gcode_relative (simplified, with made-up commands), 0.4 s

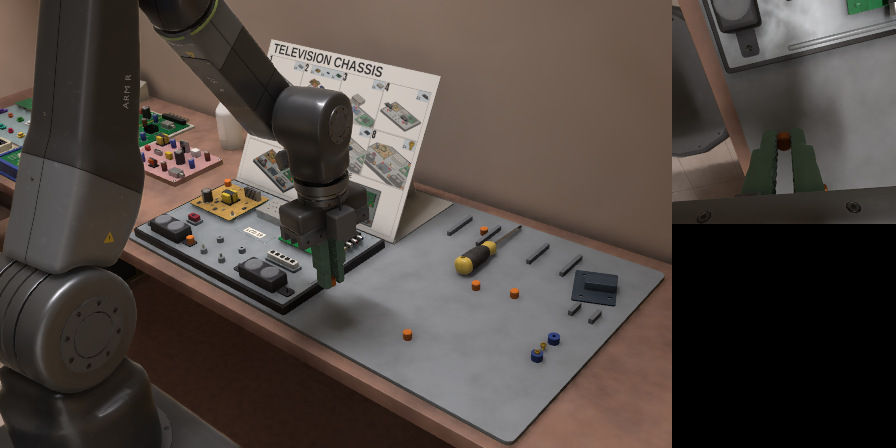R 429 -8 780, 0 -1 -100, 99 -14 0, 11. Base. Camera -167 -620 1355, 61 61 -50, 68 -73 -7

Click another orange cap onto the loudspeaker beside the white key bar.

G91 G1 X-13.2 Y65.6 Z-5.9 A0.0 B0.0 C0.0 S0.0
